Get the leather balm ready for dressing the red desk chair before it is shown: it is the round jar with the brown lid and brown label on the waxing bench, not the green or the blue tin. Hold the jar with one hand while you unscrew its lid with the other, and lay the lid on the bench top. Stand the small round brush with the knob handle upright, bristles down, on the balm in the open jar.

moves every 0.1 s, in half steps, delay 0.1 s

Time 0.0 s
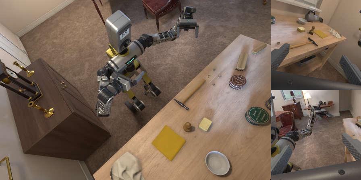C556 R463642373556520580582497443110e399694339 L546675451484519403402483512110e528728525

hold
R500494500 L500494500
R500482500e500482500 L500482500e500482500
R500466500e500466500 L500466500e500466500
R500452500e502454500 L500452500e502454500
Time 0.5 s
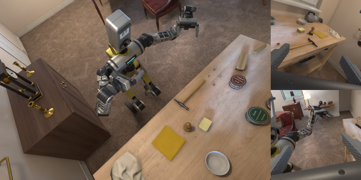C556 R463638373556520580582497443110e399690339 L546670451484519403402483512110e528724525

R500450500e504450501 L500450500e504450501
R500456500e502456500 L500454500e502456500
R500462500e500460500 L500460500e500460500
R500464500e498462500 L500464500e498462500
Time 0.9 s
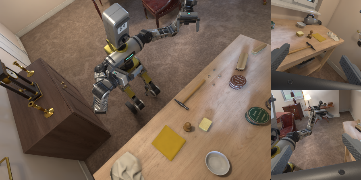C556 R463628373556521580582497443110e399680339 L546660451484519403402483512110e528714525

R500470500e494468499 L500472500e494470499
L500486500
L500498500
hold
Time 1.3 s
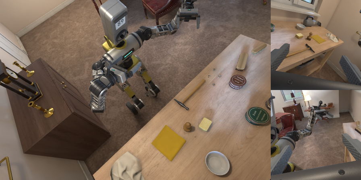C556 R463624372556521580582497443110e398676339 L546657451484519403402483512110e528710525

hold
hold
L514510485502494500500
L530524466506488499500
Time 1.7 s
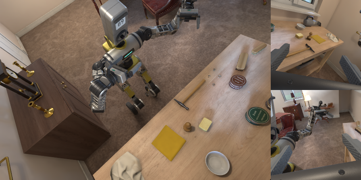C556 R463624373556521580582497443110e399676339 L547657449486520403402483511110e528710525

L547538447511480498500
L560548436513474499500
L568556427515470499500
L573560424515468499500
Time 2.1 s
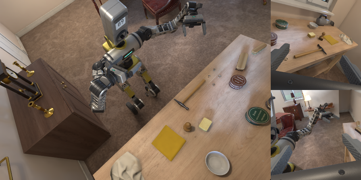C556 R463624373556521580582497443110e399676339 L559667436503529404402483492110e529706527

L575562423515466499500
L572560428513468499500
L553546448509474498500
L534528469504482499500
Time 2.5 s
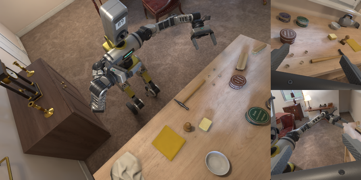C556 R463624372556521580582497443110e399676339 L573680422523538410406486469110e532691529

L527520481504488499500e510472494
L527518481504488499500e517540463
L524518477502490498500e517566451
L520520474504490501500e516542456
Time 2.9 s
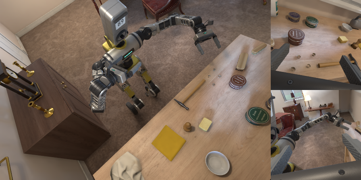C556 R463624373556521580582497443110e398676339 L579684417531540414409487461110e535694523

L534532467506484499497e517530451
L557550449509474498500
L570564436511468498500
L573568433513464497500
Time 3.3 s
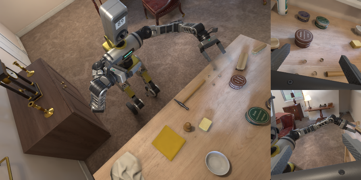C556 R463624373556521580582497443110e398676339 L589694407545545423417491446107e540702508

L570566436513464497500
L567564439511466496500
L557558449509470496500
L543544463507476497500
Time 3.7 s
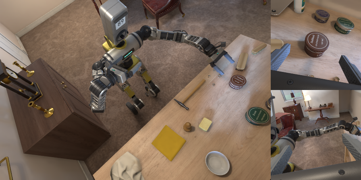C556 R463624373556521580582497443110e398676339 L603708394563550440432498427107e541709487

L528528478502484498500
hold
hold
hold
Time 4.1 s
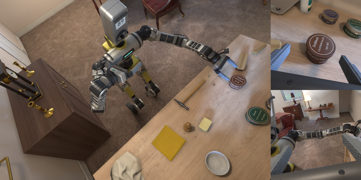C556 R463624373556521580582497443110e398676339 L607711391567550445437500422107e540710481

hold
L509512488498500498500
L518524473497500495497
L525538461495500493500
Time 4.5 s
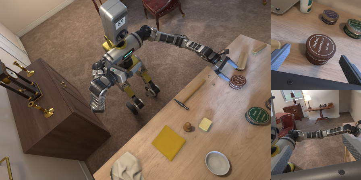C556 R463624373556521580582497443110e398676339 L609714388568548445437500422106e539710479

L531544454494498492500
L530548460494498492500
L526544469
L519534482498500498500
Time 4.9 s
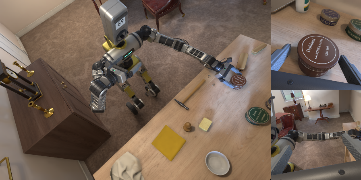C556 R463624373556521580582497443110e398676339 L615723380571543444438500422104e537712470

L510522490
L505512497
L500506498
L500502500
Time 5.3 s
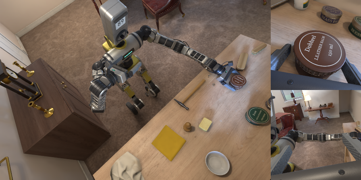C556 R463624373556521580582497443110e398676339 L617726378571542444438500422104e536712467

hold
L500500502500500500460
L500500500500500500460
L500500500500500500464
